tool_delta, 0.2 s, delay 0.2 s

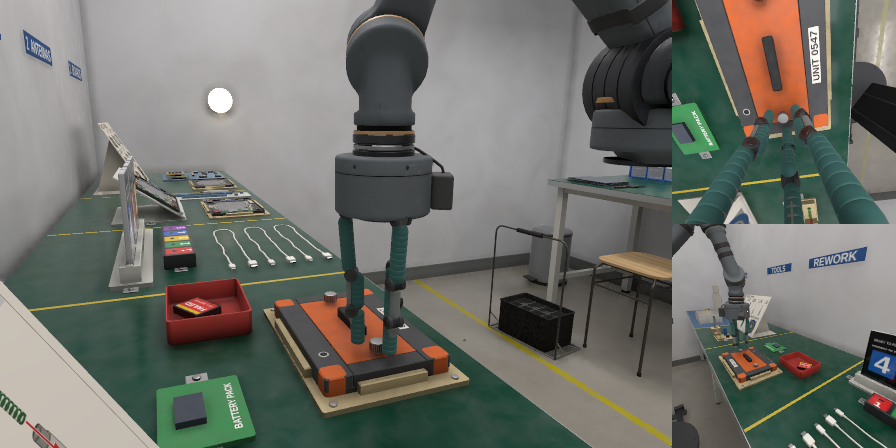R 49 235 488, 0 100 0, 60 0 80, 32. Base. Camera 286, 0 22 98, 100 0 0

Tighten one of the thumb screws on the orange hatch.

R500500508 B500500500
